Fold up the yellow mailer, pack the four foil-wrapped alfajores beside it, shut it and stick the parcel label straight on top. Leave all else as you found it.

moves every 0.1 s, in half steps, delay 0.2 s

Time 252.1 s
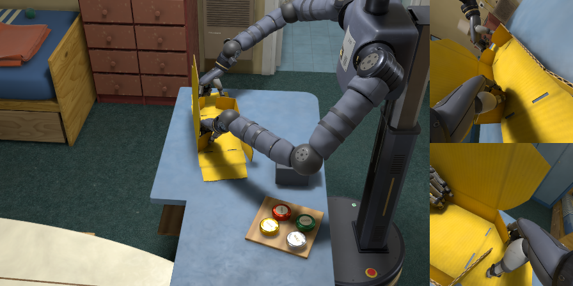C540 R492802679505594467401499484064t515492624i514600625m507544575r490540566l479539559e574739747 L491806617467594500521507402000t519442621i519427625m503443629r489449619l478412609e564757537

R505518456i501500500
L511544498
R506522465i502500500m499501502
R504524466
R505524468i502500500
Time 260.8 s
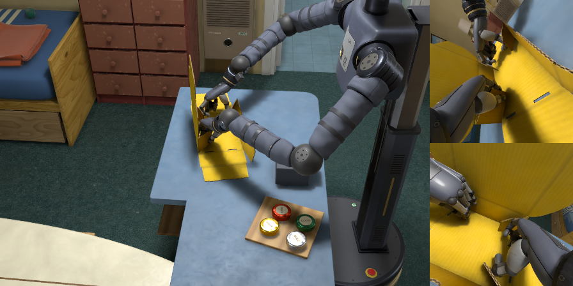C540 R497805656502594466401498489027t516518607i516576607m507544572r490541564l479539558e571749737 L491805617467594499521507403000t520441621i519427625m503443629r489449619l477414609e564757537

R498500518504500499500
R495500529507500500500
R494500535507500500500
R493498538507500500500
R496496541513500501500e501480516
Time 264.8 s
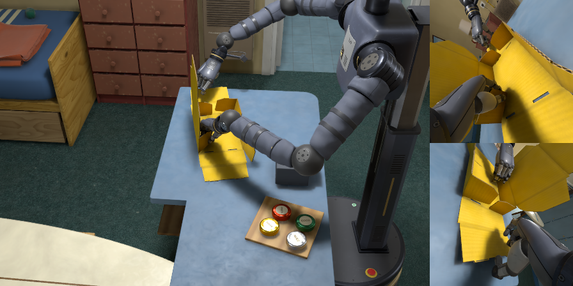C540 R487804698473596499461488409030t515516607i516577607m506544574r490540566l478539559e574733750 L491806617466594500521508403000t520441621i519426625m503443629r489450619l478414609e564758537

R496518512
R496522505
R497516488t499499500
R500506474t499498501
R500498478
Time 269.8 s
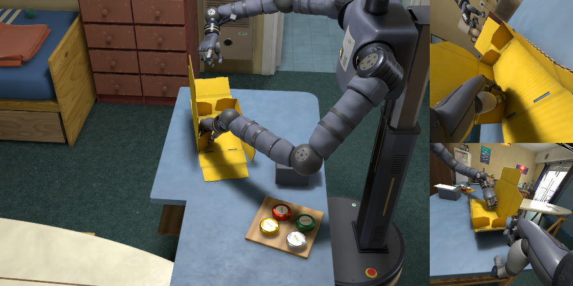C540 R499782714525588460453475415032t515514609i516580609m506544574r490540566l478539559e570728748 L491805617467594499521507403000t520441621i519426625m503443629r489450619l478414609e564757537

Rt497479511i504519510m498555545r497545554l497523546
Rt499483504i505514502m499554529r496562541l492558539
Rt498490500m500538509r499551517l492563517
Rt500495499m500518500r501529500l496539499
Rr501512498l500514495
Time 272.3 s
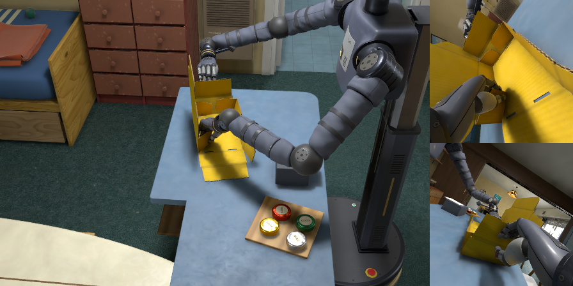C540 R495788683509571430491430429039t516527624i521579626m504583625r488590621l472592608e563747729 L491805617467594499521507403000t520441621i519426625m503443629r489450619l477414609e564757537

R501506454492496503500t500494500i501506500m500504500r500502500l500501500
R502510456497498502500t500501500i501501500m500498499r500498500l500497500
R502514463504498502500e507516488
R503516467516498502500t500505500i500497500m500496500r500496500
R500516474527500504500t500506500m500499500r500496500l500497500
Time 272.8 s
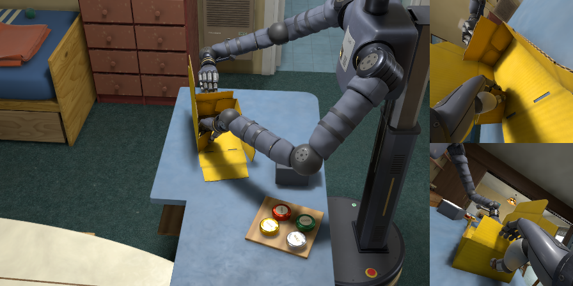C540 R496789671509566425495425434057t515511624i521582625m504583625r488584622l472585610e562752724 L491805617467594499521507403000t520441621i519426625m503443629r489450619l477415609e564757537

R499514484534500504500t501518498i499490499m500498500r500495500l500495500
R501512490535500503500t502531493i499483498m500493500
R499512491535500503500t504538488i499478496m500489499
R498510494523500502500t500491501i500502500m500498501
Rt500485502i501507501m500501501
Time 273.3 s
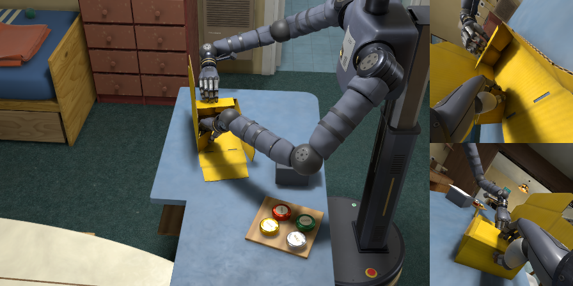C540 R496792667506583445498445417033t515527623i521573625m504577624r488578622l472579610e564751728 L491805617467594499521507403000t520441621i519426625m503443629r489450619l477415609e564757537

Rt499482502i501510501
Rt500490501i500505501m500502502
Rt500499500i499500500m500501501
R498506501503500501500t500503500i500499500r500498500l500498500
R499508498509500503500t500510499i500496499m500498499r500495500l500495500
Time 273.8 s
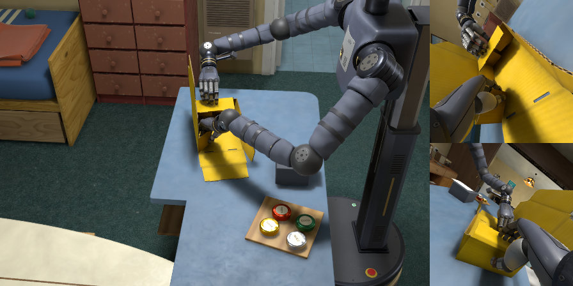C540 R496792666506586450499450413050t515513625i521579626m504577626r488577622l472579610e564749729 L491805617467594499521507403000t520441621i519426625m503443629r489450619l477414609e564757537

R497510495519502507500t500510499m500497499
R494512494524502511500
R492514495522502512500
R492514495522502512500e498484511
R491516497522502512500e498482511
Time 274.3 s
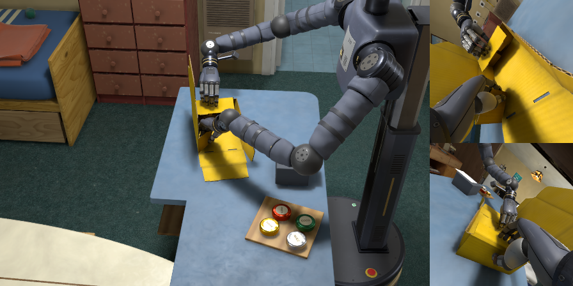C540 R496794666499592462501462408039t516522624i521575625m504576625r488573622l472574610e565748731 L491805617467594499521507403000t520441621i519426625m503443629r489450619l477414609e564757537

R491516497520500513500
R492518498520500513500
R490520499519502514500
R489522502517500515500 Lt501469477l497502501
R489522505517498515500
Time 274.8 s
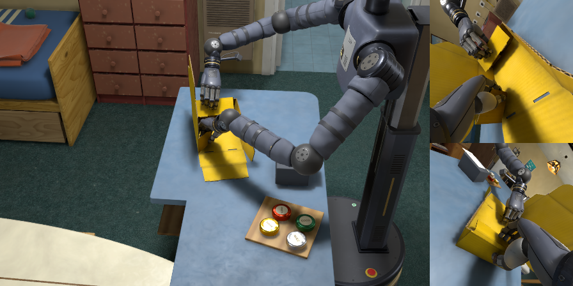C540 R494795665487597478505479402038t517522624i521575625m504576625r488572622l472574610e565744734 L491805617467594499521507403000t520441621i519426625m503443629r489449619l477414609e564757537

R488526508517500515500
R488528510515500516500
R489530512512496518500 Ll498501500
R490532514509494521500 L500514500
R493534514509494521500
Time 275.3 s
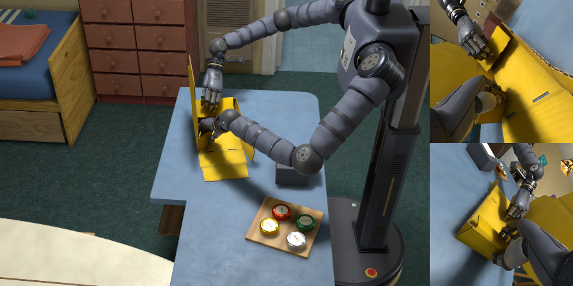C540 R493796665472595488509490401042t517522624i521580625m504578625r488572622l472574610e565743736 L491805617467594499521507403000t520441621i519426625m503443629r489449619l476414609e564757537

R493534514507496514500t499501500
Lt501469478l499502501
R490532514508502502500
hold
Ll500501500
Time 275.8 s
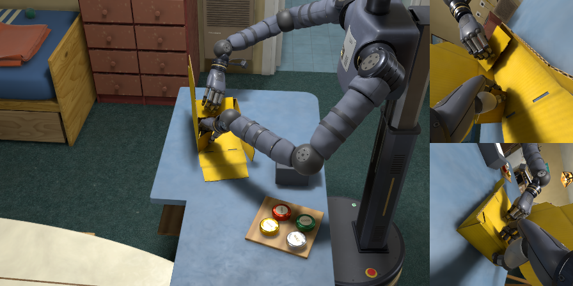C540 R493797665460591486515492402043t516522624i520582625m504578625r488572622l472574610e569745738 L491805617467594499521507403000t520441621i519426625m503443629r489449620l476415609e564757537

R490530514508502497500
hold
hold
L502518499
L503522501
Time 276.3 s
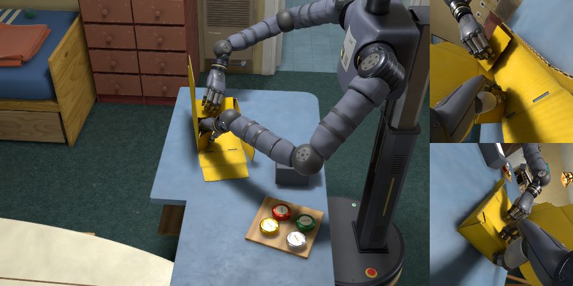C540 R492797665460591486516492402043t516522624i520582625m504578625r488572622l472574610e569745738 L491805617467594499522507403000t520441621i519426625m503443629r489449620l476415609e564757537

L504526499
L504528499
L504528499
hold
Lt501469478l501501500
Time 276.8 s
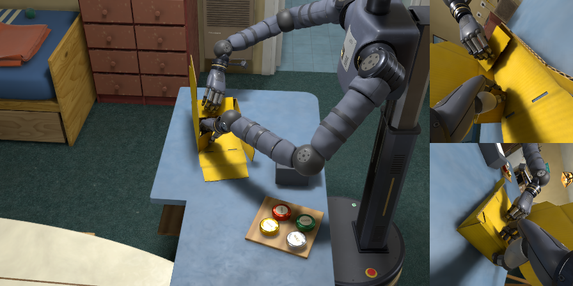C540 R493797665460590486516492402043t516522624i520582625m504578625r488572622l472574610e569745738 L491805617465594500522508403000t519441621i519426625m503443629r489449620l476415609e565758537

hold
R492528513509504499500m500497500
R501512509509516496500t499498500i501494500m500499500r500503500l500503500
R512496504510528493500t499494500i501497500m500501500r500506500l500506500
R518494502510532493500t500486500i501503500m500507500r500513500l501512500 Lt502469478l496502501
R521498503507530496500t500492500i501500500m500503500r500507500l500507500e510480522
R521500503503530498500t500489500i501507500m500509500r500510500l500509499
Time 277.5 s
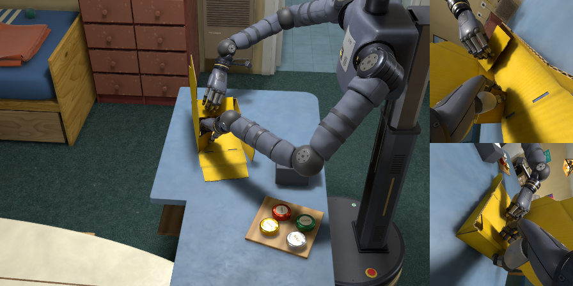C540 R495796665461592495502495400046t515519624i520582625m504578625r488577622l472579610e570743740 L491806617466594500522508403000t520441621i519426625m503443629r489449619l477415609e565758536

R518502502503528498500t500497500i501502501m500502500r500503500l500503499
R518502502503528498500t500492500i501508500m500508500r500508500l500507498
R518502502503528498500t500497500i501503500m500502500r500502500l500502500
R517502501502528499500t500493500i501508500m500507500r500507500l500505499
R517502501502528499500t500496500i501504500m501503500r500503500
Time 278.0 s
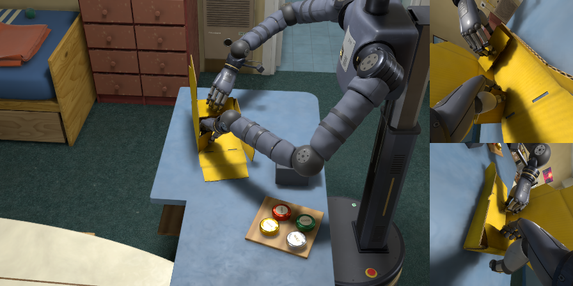C540 R501795666463592508475499403068t515506624i521590625m504588625r488589622l472590608e573741745 L491806617465594500521508403000t519441621i519426625m503443629r489449619l477415609e565758536

R519502500501528497500t500493500i500506500m501507500r500506500l500505498
R518504498499528498500t500496500i499501500
R519504497500528500500t500494500i499502500m500507500r500506500l500505498
R518504495500528500500i500501500m500506500
R516504495500528500500t500496500i500503500m500506500r500505500l500504498
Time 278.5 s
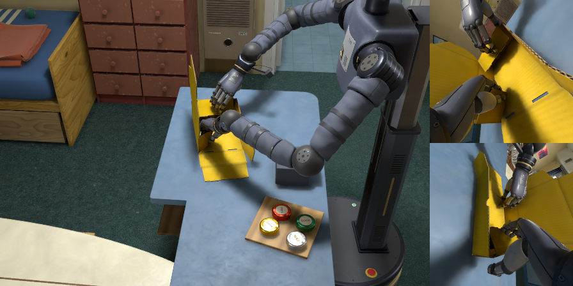C540 R507795666467593518450499413084t515498624i521598625m504597625r488596622l472596607e577746745 L491806617465594500521508403000t519441621i519426625m503443629r489449619l477415609e565758536

R512504492498528501500m500501500
R507504488498528501500m500499500
R501506483498528501500m500497500
R494506483500526500500
R490506485500520500500
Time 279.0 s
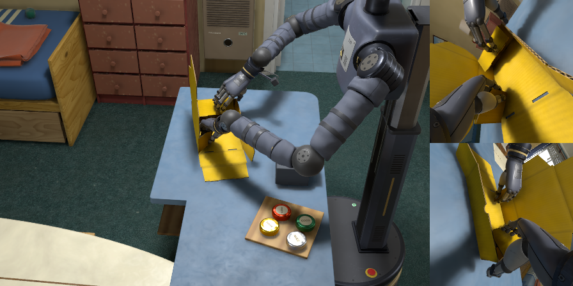C540 R511795664472593525429497430093t515494624i521601625m504602625r488601622l472600605e579753741 L491806617465594500521508403000t519441621i519426625m503443629r489449619l477415609e565758536

R485506491501514502500
R480506494503510501500
R478506495
R479504497502504499500
R484504498
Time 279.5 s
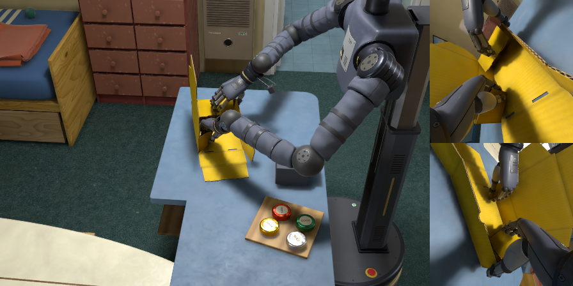C540 R508796661475592529419496441092t515493624i521601625m504600625r488601622l472600605e576758733 L491806617465594500521508403000t519441621i519426625m503443629r489449619l477415609e565758536

Rm500499501
R496504501500500500500
hold
hold
Rt501501501m499500500
R496508501506502498500
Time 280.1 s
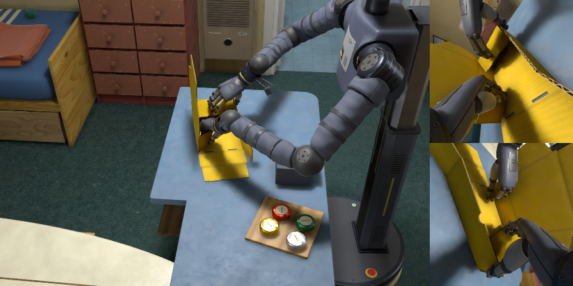C540 R506796660475592530418496442093t515493624i521601625m504600626r488601622l472600605e575759731 L491806617465594500521508403000t519441621i519426625m503443629r489449619l477415609e565758536

R496512501511504498500t501502501
R494514502511506498500
R496514501512506497500
R495514503511508495500m500501500
R495514503509508496500
